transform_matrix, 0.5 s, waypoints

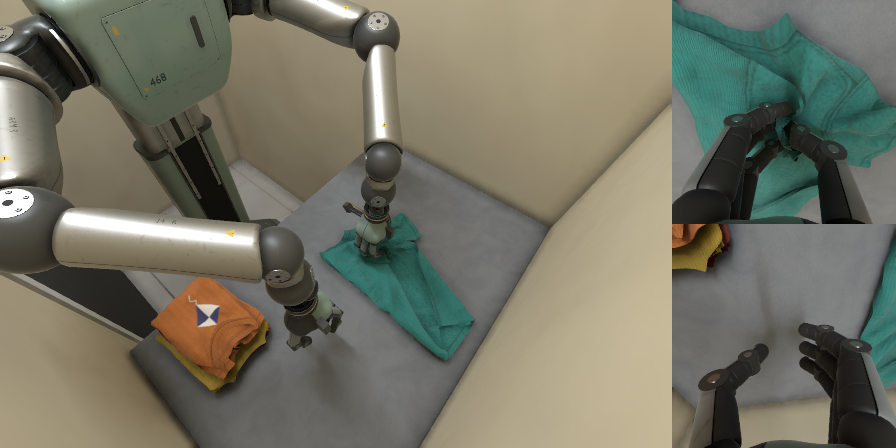R 635 -169 101, 10 4 -99, 6 100 5, 35, tips 0 -27 145, 23 25 147, 0 25 146, -23 25 147. L 588 110 23, 4 -2 -100, 6 100 -2, 0, tips 0 5 144, 23 -1 145, 0 -13 148, -23 5 144. Base. Camera 805 -292 785, -37 43 -82, 77 64 -2
right matrix: -0.993 0.057 0.103 0.635 0.061 0.997 0.042 -0.169 -0.100 0.048 -0.994 0.101; gripper: 0.035; thumb: 0.000 -0.027 0.145; index: 0.023 0.025 0.147; middle: 0.000 0.025 0.146; ring: -0.023 0.025 0.147
left matrix: -0.997 0.061 0.044 0.588 0.060 0.998 -0.022 0.110 -0.045 -0.019 -0.999 0.023; gripper: 0.000; thumb: 0.000 0.005 0.144; index: 0.023 -0.001 0.145; middle: 0.000 -0.013 0.148; ring: -0.023 0.005 0.144
base: 0.000 0.000 0.000

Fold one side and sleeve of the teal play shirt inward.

right matrix: -0.993 0.057 0.103 0.635 0.061 0.997 0.042 -0.169 -0.100 0.048 -0.994 0.100; middle: 0.000 0.026 0.146
left matrix: -0.997 0.061 0.052 0.589 0.060 0.998 -0.021 0.112 -0.053 -0.018 -0.998 0.031; thumb: 0.000 -0.009 0.137; index: 0.023 0.003 0.143; middle: 0.000 0.000 0.144; ring: -0.023 0.007 0.144
